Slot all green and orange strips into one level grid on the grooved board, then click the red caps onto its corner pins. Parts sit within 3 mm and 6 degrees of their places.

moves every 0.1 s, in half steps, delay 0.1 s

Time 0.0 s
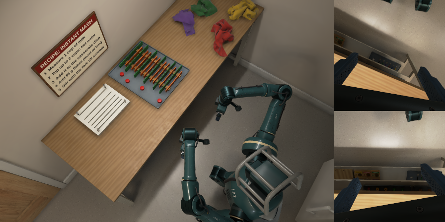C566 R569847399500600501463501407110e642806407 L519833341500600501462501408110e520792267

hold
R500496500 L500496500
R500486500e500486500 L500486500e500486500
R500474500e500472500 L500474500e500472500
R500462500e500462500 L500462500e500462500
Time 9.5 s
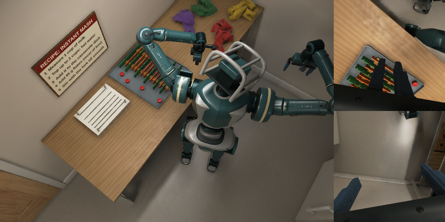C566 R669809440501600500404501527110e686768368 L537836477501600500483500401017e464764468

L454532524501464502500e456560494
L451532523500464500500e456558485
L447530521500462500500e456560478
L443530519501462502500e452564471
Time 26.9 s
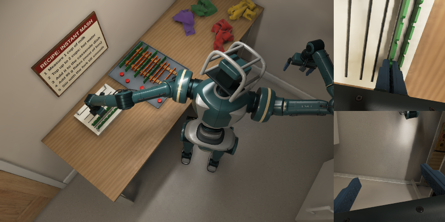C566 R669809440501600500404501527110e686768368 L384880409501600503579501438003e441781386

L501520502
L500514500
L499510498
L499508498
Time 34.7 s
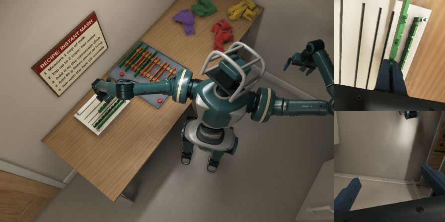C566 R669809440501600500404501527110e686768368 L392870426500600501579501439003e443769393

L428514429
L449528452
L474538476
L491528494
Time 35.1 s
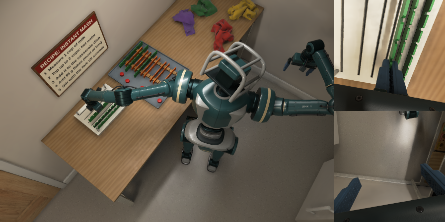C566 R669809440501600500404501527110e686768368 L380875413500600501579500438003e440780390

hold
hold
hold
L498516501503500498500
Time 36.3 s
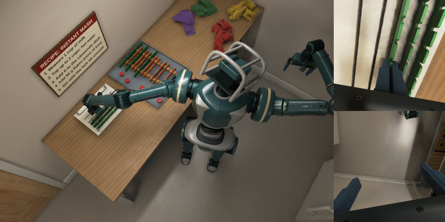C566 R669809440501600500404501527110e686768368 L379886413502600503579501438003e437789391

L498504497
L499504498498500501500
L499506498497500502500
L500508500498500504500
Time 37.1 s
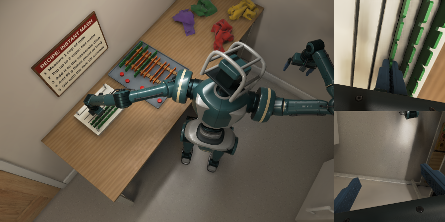C566 R669809441501600500404501527110e686768368 L379888413499600501579501438003e437789392

L500502500500500500511
hold
hold
hold
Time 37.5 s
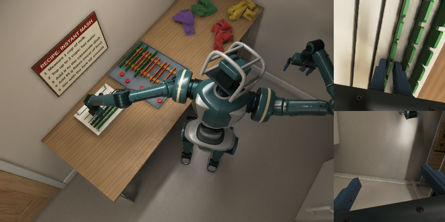C566 R669809440501600500404501527110e686768368 L379889413499600501579501438014e437790392

L499484503
L499456503
L513442518500500500503
L537446548e514446500
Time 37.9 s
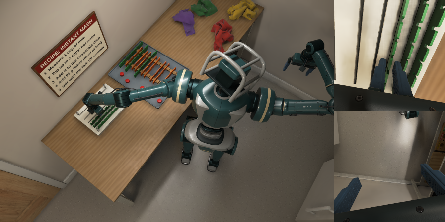C566 R669809440501600500404501527110e686768368 L379883413499600501579502438015e437787392

L554462575499500498500
L561484587
L566498591
L566502591500498500500
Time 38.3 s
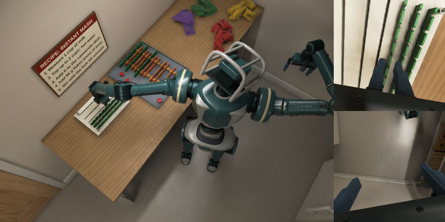C566 R669809440501600500404501527110e686768368 L391876430499600500579501438017e440776395

L566502591
L567502593
L565500594
L564502592e494498544
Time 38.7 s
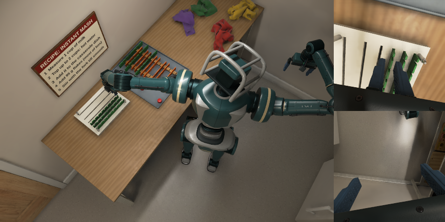C566 R669809440501600500404501527110e686768368 L407876452499600500579501439017e439769408

L566502591
L567500593502498499500
L566500591
L564502592
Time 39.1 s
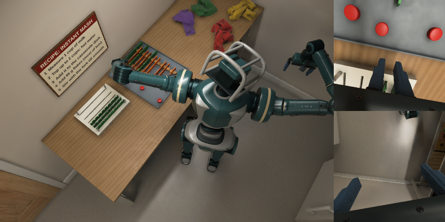C566 R669809440501600500404501527110e686768368 L419876470500600501580501440017e438770416

L564502592
L566502591
L566502591
L563504590500498500500
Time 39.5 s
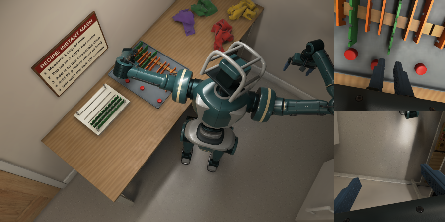C566 R669809440501600500404501527110e686768368 L433876489500600501580500440017e437776427

L554510580
L541520559
L526520534
L511510514
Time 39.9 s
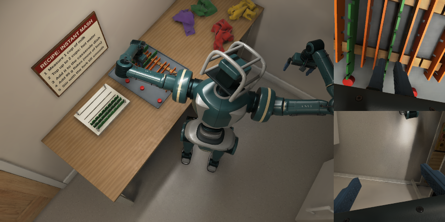C566 R669809441501600500404501527110e686768368 L444879504500600500580500440017e435789437

hold
hold
hold
L497522499
L497542499
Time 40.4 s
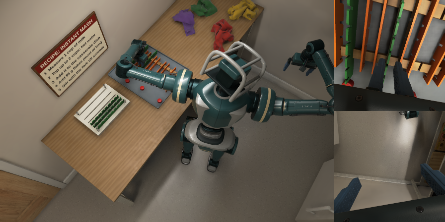C566 R669809440501600500404501527110e686768368 L445880505500600501580500440017e435792438

L498548501
L501540502502500499500
L500524500
hold
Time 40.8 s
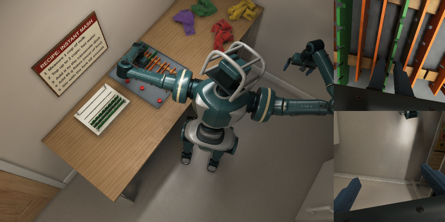C566 R669809441501600500404501527110e686768368 L444888505500600501580500440017e435797440

hold
L499498498500500500483
hold
L500500500
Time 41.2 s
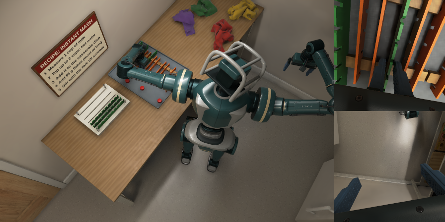C566 R669809440501600500404501527110e686768368 L444889505500600501580500440011e435797440

hold
L500496500
L500472500
L499444498
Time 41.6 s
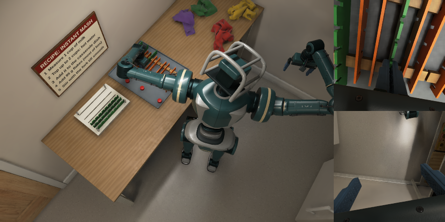C566 R669809440501600500404501527110e686768368 L444889505500600501580500440003e435797440

L491420489
L480414475e503434463
L458436451e507430454
L440470426e510432447
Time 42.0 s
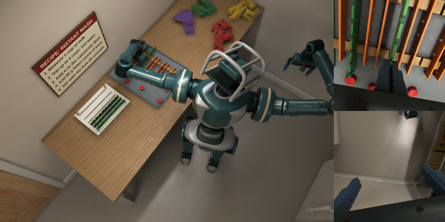C566 R669809441501600500404501527110e686768368 L442874503500600501580501440003e435786435

L431490416
L430496414500502500500
L430498414
L430498414
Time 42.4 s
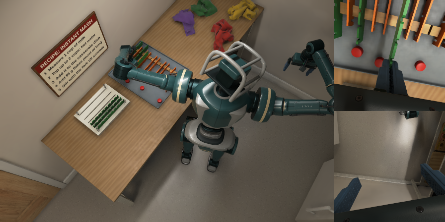C566 R669809440501600500404501527110e686768368 L428870486500600502580501440003e437773424

L430498414
L430500414
L430500414
L430498414e503506451
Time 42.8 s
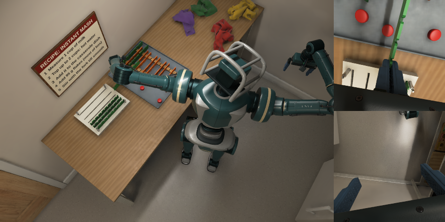C566 R669809440501600500404501527110e686768368 L413870467500600502580501440003e439769413

L430498414498502501500e501512452
L430500414
L430500414
L430498414
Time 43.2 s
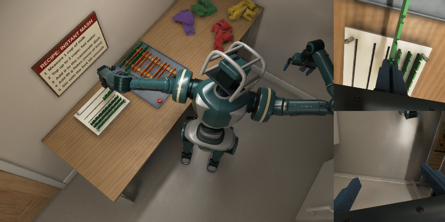C566 R669809440501600500404501527110e686768368 L398870448500600501579501439003e439771403

L432498413
L431498416
L432504417501502502500
L436514424
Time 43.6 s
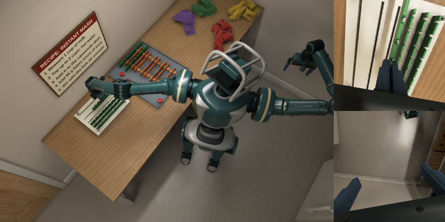C566 R669809440501600500404501527110e686768368 L383870430500600501579501439003e439777396

L457530446
L480538475498500501500
L491528494
hold
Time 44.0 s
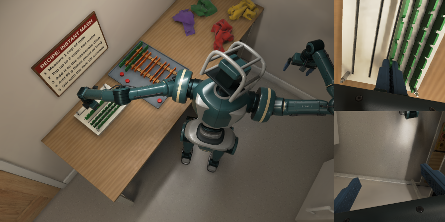C566 R669809440501600500404501527110e686768368 L373876418499600502579501438003e436786395

hold
hold
L503516501503500498500
L503530501504500495500
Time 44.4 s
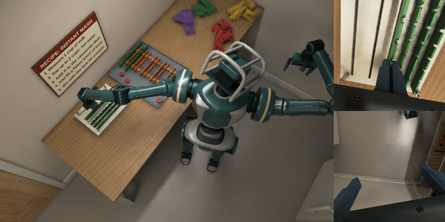C566 R669809440501600500404501527110e686768368 L373877418499600501579502438003e436787395

L501534502504500495500
L500528500
L500520500
L500514500
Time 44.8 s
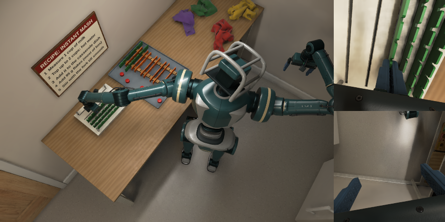C566 R669809440501600500404501527110e686768368 L373884418502600504579501438003e435792396

L500510500
L499508498
L498504497
L498504497
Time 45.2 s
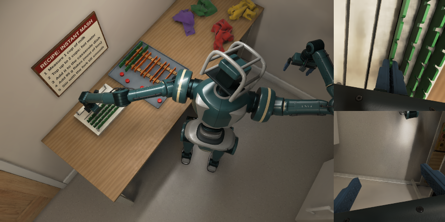C566 R669809440501600500404501527110e686768368 L373886418502600504579501438003e434794396

L498504497498500501500
L499508498497500502500
L500508500495500503500
L501508502
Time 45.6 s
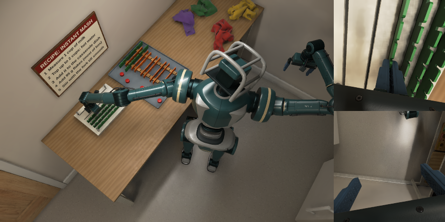C566 R669809440501600500404501527110e686768368 L373888417501600502579501438003e434795397

L500504500498500501500
L500502500
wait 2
L500502500498500501511
hold
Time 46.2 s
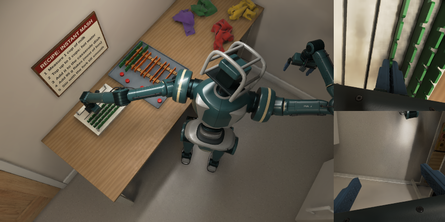C566 R669809440501600500404501527110e686768368 L373888417500600501579501438003e434794397

hold
hold
L501484502
L501458502
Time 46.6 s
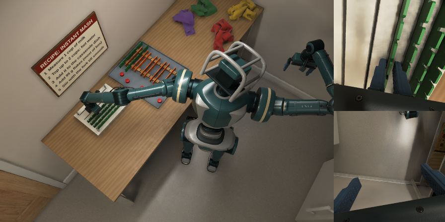C566 R669809440501600500404501527110e686768368 L373889417500600500579501438014e434794397

L512442519500500500503
L531446554
L544464583e508454514
L550486596
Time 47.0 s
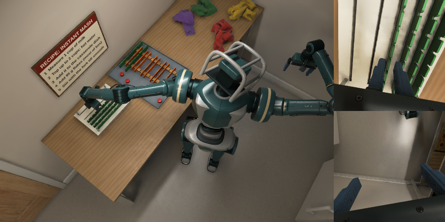C566 R669809440501600500404501527110e686768368 L376878423499600500579501438017e436785397

L551498598502498499500
L554502598
L555502600
L555502600
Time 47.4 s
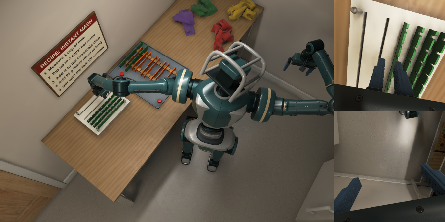C566 R669809440501600500404501527110e686768368 L387876444500600501579501439017e436779404

L553502601
L553500601
L555500600500498500500
L554502598e493522546
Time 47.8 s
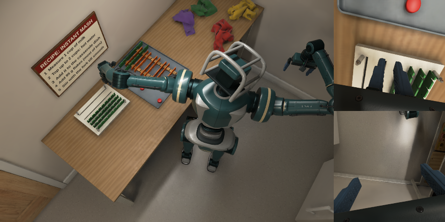C566 R669809440501600500404501527110e686768368 L399876465500600501579501439017e435779415

L554502598e492532545
L553500601
L553500601
L554502598
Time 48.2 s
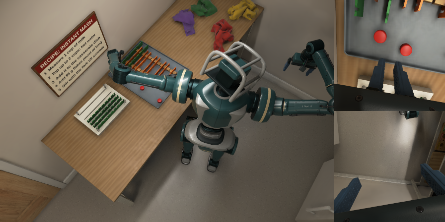C566 R669809440501600500404501527110e686768368 L411876487500600501580500440017e434785425

L554504598
L552504599502498499500
L547510586
L535518563
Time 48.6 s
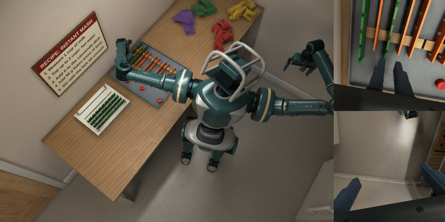C566 R669809440501600500404501527110e686768368 L422876508500600501580500440017e434798438

L521518538
hold
L502502503
L500500500
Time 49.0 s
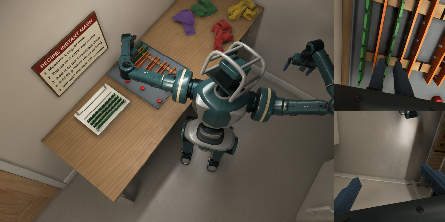C566 R669809441501600500404501527110e686768368 L428879518501600501580500440017e436807445

hold
L500512500
L499532498499500503500
L499546498
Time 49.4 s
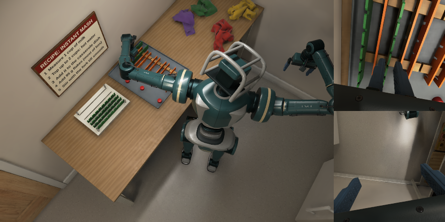C566 R669809440501600500404501527110e686768368 L428881518500600501580500440017e436807445

L497546499
L500532500
L500514500
hold
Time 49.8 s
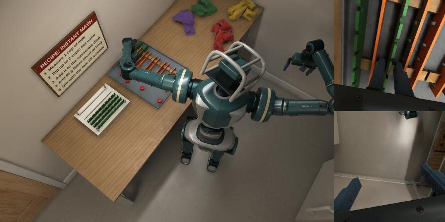C566 R669809441501600500404501527110e686768368 L427889518499600501580501440017e437810447

hold
L500500500500500500483
hold
hold
hold
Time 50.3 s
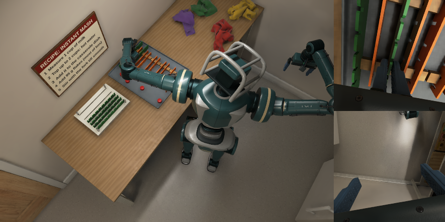C566 R669809440501600500404501527110e686768368 L427889518499600501580501440005e437810447

L500484500
L501458502
L497432495
L488414481
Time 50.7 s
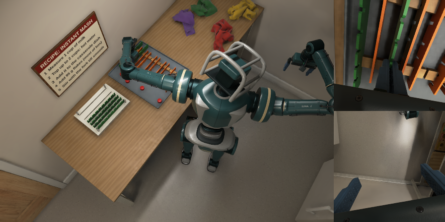C566 R669809441501600500404501527110e686768368 L427885518499600501580501440003e437809446

L472422459
L455452431
L444482413e491430440
L440494408e496438441
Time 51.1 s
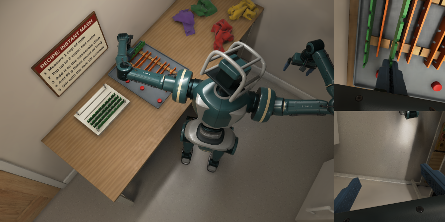C566 R669809440501600500404501527110e686768368 L422871509499600501580501440003e434796437

L440498408499502498500e500450443
L439500406
L440498408
L439498409500500500500
